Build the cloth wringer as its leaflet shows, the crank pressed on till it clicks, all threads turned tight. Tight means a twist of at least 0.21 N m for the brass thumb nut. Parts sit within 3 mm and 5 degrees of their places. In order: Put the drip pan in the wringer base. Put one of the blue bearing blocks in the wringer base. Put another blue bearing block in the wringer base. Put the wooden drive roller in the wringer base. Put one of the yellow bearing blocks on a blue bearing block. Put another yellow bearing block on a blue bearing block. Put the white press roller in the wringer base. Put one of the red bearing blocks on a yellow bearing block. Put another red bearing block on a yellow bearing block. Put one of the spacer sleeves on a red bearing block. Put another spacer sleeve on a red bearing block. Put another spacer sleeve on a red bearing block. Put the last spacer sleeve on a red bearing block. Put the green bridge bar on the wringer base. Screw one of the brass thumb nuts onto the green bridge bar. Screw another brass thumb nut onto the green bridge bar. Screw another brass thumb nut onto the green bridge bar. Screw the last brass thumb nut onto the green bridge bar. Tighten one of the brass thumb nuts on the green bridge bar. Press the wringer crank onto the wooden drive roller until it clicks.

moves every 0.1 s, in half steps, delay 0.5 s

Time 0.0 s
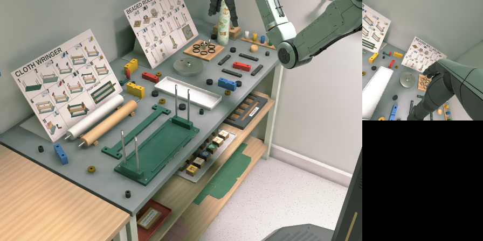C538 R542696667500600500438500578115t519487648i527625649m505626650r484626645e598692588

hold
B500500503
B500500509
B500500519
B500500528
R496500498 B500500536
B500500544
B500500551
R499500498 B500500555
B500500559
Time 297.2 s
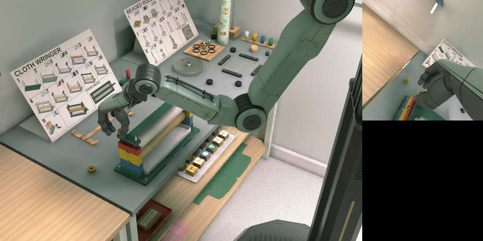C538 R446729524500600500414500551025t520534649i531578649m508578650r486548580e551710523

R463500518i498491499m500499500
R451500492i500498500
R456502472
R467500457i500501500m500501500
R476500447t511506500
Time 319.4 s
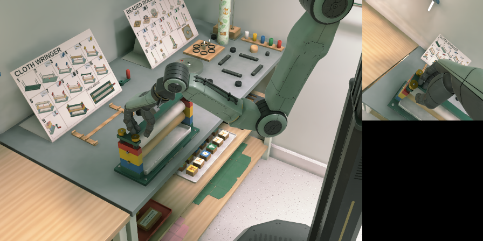C538 R465729527500600499414500551023t520535648i531578650m508576649r486548580e567716525

R522506458t508511499m500502501
R541500502t501503500
R546496542t498499500
R544500565m499495498
R534502565m498487496
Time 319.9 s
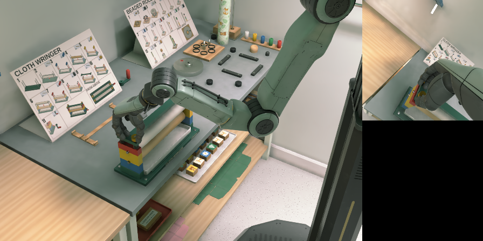C538 R457729518500600500414500551027t518531649i531578650m508577649r486548580e559713522

R501504548i497492499
R464500522i497490498m500499500
R451500494i499497499
R457502471i500500499
R467500455i501504501m500501500
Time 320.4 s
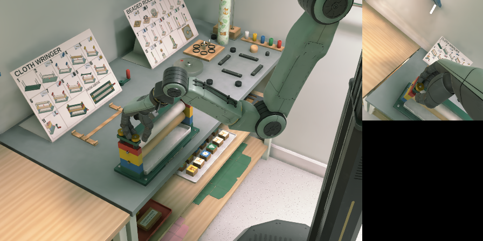C538 R465729523499600499414500551029t520535649i534587652m508580650r486548580e566716524

R475502445t511504500i501506502
R499504433t516506501i501505502
R528512443t519507501i500501500m501502501
R543510490t508502500i500499499
R546498542t500499500
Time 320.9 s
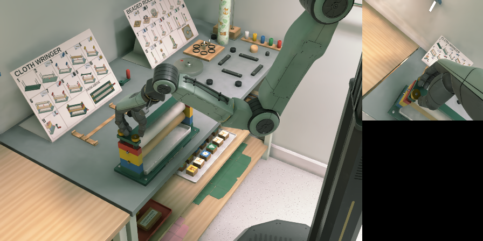C538 R459729525501600500415501552025t507531648i530573648m507576649r486548580e561714524

R546496571t497498500m499497499
R545502582m495488497
R533504558t498499500i498498500m497483495
R523514528i497495500m499493498
Ri498495500m501500500
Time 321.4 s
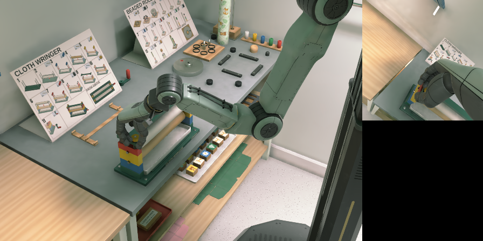C538 R462729514499600500414500550025t523537648i531578650m511583651r486548580e563715521

R496502495i499499500m500502501
R492500496m500502501
R470498507i500501500
R444498511m500501500
R445500494
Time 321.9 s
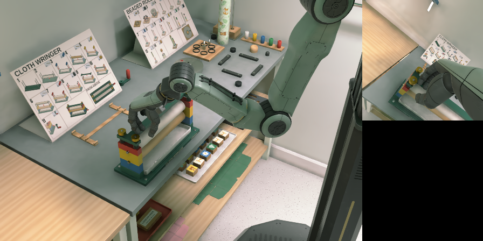C538 R470729527499600499414500551023t520535648i531578650m508575649r486548580e570717525

R460502471
R470500452
R476502444t511504501i502507502
R497504432t516505501i501506501
R527514446t518504501i500501500
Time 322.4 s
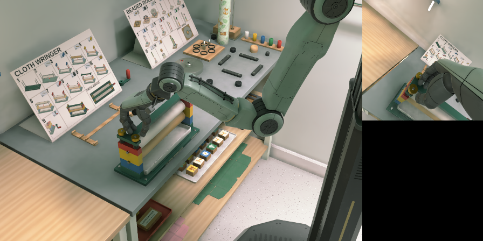C538 R461729528501600500414501552023t519534649i530576650m508577650r486548580e564715525

R530512501t509502500i500499500
R518500553498494501500t499500500
R511500553500468500500t496499500i500499500
R505502525500440500500m499496499
R500502503500438500500t498499500
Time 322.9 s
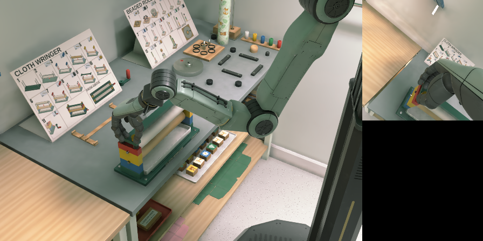C538 R458729515501600500414501551024t519535649i531579650m508578650r486548580e558713521

R497502497500464500500t498501500
hold
hold
Ri500498500
Ri500495500m500497501
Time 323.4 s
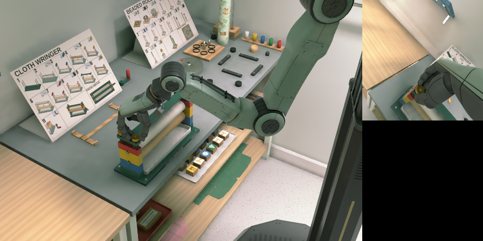C538 R462729522500600500403500523024t520534649i531578650m508577649r486548580e566716525

Ri500494500m500496501
Ri500497500m500495500
Ri500500499m500494499
Rm500497499
Rt501512497i499492498m500496498r500500499
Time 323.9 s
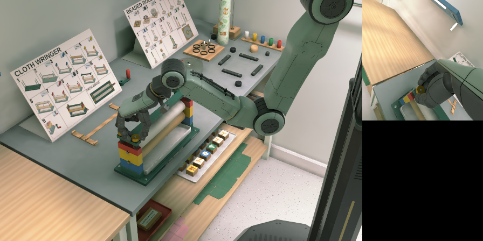C538 R462730522500600500401500514024t519534649i531577650m508577650r486548580e566716527

Rt502523493i498486496m500491495r500500496
Rt503527491i497485495m500488494
R500498500500518500500i497486496r500500496
R500498500500540500500r500500497
R500500500500552500500t504527491i497486495r500500497
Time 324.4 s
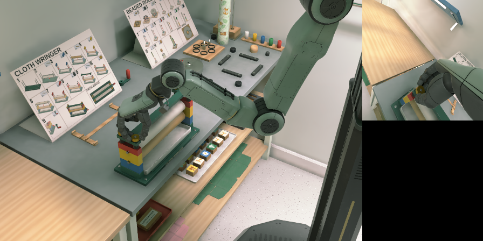C538 R461730522500600500401500514021t519534649i531575650m508572650r486548580e566716527

R500500500500556500500t506527491r500501497
R501498502500556500500t509530490i498486495m498485494r500501497
R501498502502556499500t513533488i497485495m498483492r500501497
R501498502502556499500t515535487i497485494m498481491r500501497
R501498502500556500500t516534487r500501497
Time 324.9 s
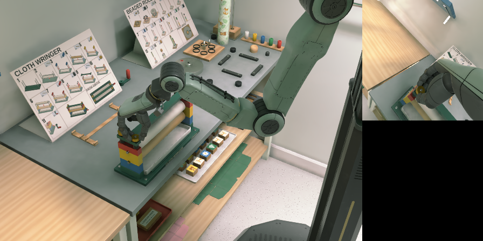C538 R461730521500600500406500533017t516536648i531572650m509572650r486549574e566716526

R500498500500556500500t518534487i496484494r500501498
R499498498500556497500i496483493r500501499
R499498498500540497500t520534486
hold
R500498500500504500500t523534487
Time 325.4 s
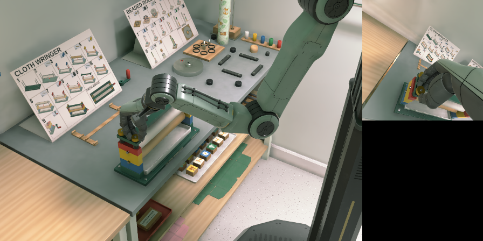C538 R462730522500600500436500576014t510538647i532571650m508571649r486550569e559713520

hold
Rt524534486
hold
Rt518532489i496485494m498484493
Rt511515497i498493498m499493497
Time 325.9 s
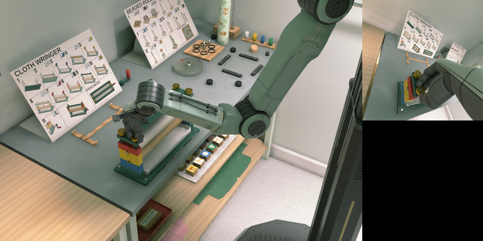C538 R462730522500600500464500593013t509539647i533570650m508571649r486551568e551709516

Rt499500500i499500500m501500500
Rt500499500i499501500m501501500
Rt501499500m501501500
Ri500501500
Rt502499500i500502500m500502500
Rt504495500i500506500m500506500r500499502
Rt508492500i499511499m500510499r500498506
Rt508494501i498509500m500507500r500499506
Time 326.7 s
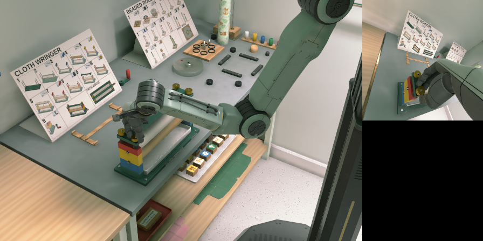C538 R461730522500600500464500593016t507537647i533571650m508573650r486551568e551709516

Rt506498501i499504500r500499507
Rt503501501r500499506
Ri500499500
Rt501501500r500500503
hold
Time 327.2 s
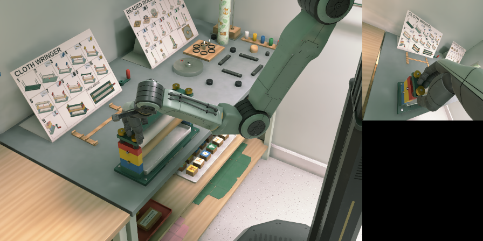C538 R461730522500600500464500593032t514530648i532581649m509581649r486550572e551709516

hold
R500476500
R498456501500496500500
R494466505500482500500
R489488509500470500500
R486498509500466500500
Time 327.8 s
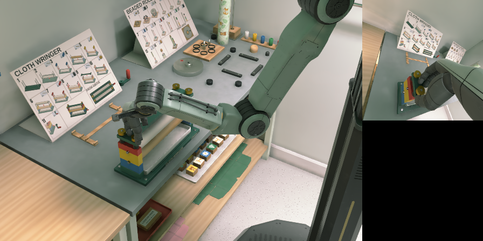C538 R462730522500600500464500593033t519530649i531582650m508583650r486549580e551709516

R486500509500464500500
R486500509500464500500
R486502509500466500500
R488500510498466501500
R488500510498464501500
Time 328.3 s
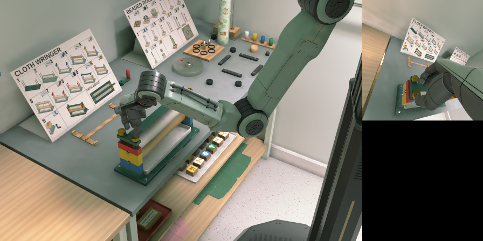C538 R460723523500600500453500588033t519530649i531582650m508583650r486549580e550709517

R488500510498464501500
R486500509498464501500
R486500509500464500500
R486500509500466500500
R486500509498466501500
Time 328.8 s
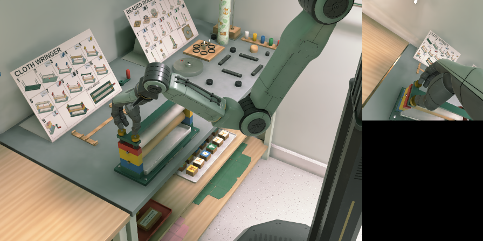C538 R456723525501600500426500567033t519530649i531582650m508583650r486549580e553711521

R486502509498466501500
R489508509500470500500
R492518506500478500500
R497528503498488501500
R500530500
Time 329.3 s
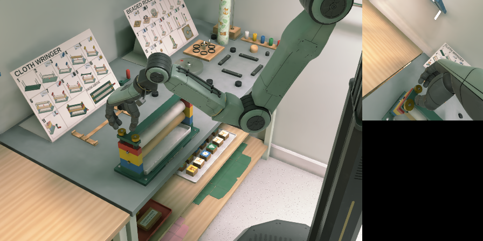C538 R453723528501600500407501538033t519530649i531582650m508583650r486549580e554712526

R500520500
hold
hold
hold
R500500500501500502500t501503500i499497500m500496500
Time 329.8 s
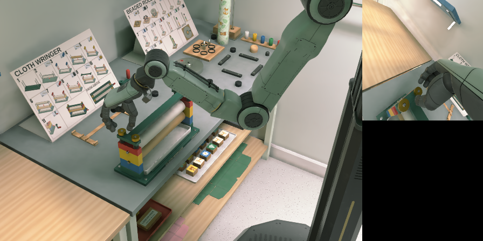C538 R450727529501600500401501514033t519530649i531582650m508583650r486549580e555712529

Rt501505500i499495500m500495500
Rm500495500
Rt500504500i500495500m500495500
Rt500499500i500496500m500495500
Ri500495500m500495500
Ri500501500m500495500
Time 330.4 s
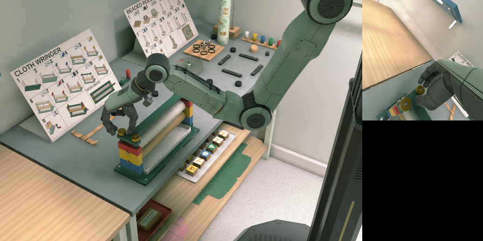C538 R450730529500600500401500514032t519531649i531581650m508582650r486549580e557713529

R500500500500504500500t500506499i500497499m500497499
R502500499500522500500t502520495i499491497m499492496r500500497
R502500499500544500500t502526492i498487496m499489494
R500500500500554500500t503525492m499488495r500500496
R500498500502556499500t505523493m499489495r500500497
